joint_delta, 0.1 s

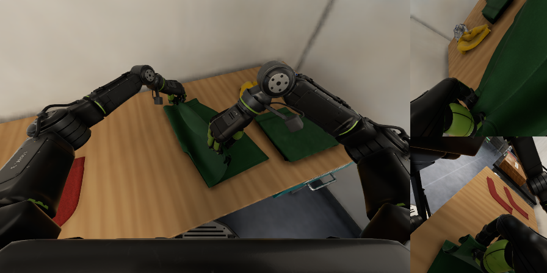R joints 63 37 -57 118 101 -84 -37, 334 -56 997, 1 0 -100, -39 92 0, 0, tips 16 44 122, 20 59 125, 4 59 125, -13 54 122, -28 56 110. L joints 70 26 -73 57 88 -50 -48, 657 131 879, 22 9 -97, -40 92 -1, 0, tips 16 -44 122, 20 -60 125, 4 -58 125, -13 -54 122, -28 -56 109. Torso joints 430. Base. Head 0 54. Camera 97 0 1389, 58 0 -81, 0 -100 0

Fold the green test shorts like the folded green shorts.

R491529512488515489461500t502522489i500484494m501492496r500499500l500501500 L500486500484498502497501t502478489i500516494m500508496r500500500l500500500 B500500500
